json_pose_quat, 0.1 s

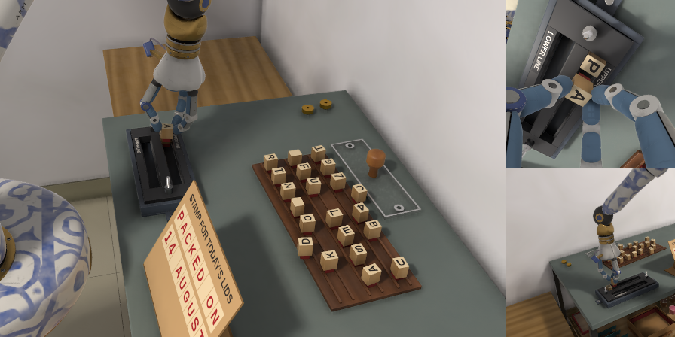R 403 330 867, -15 1 -99, 99 -1 -15, 16, tips 0 -29 147, 7 5 147, -8 6 147. Base. Camera 270 -631 1499, 23 76 -61, 96 -27 3
{"arm": {"position": [0.403, 0.330, 0.867], "rotation": [0.055, -0.709, -0.702, 0.050], "gripper": 0.016, "thumb": [0.000, -0.029, 0.147], "index": [0.007, 0.005, 0.147], "middle": [-0.008, 0.006, 0.147]}, "base": [0.000, 0.000, 0.000]}

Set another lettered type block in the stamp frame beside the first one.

{"arm": {"position": [0.404, 0.332, 0.863], "rotation": [0.049, -0.696, -0.714, 0.055], "gripper": 0.001, "thumb": [0.000, -0.023, 0.146], "index": [0.005, -0.001, 0.144], "middle": [-0.008, 0.005, 0.146]}}
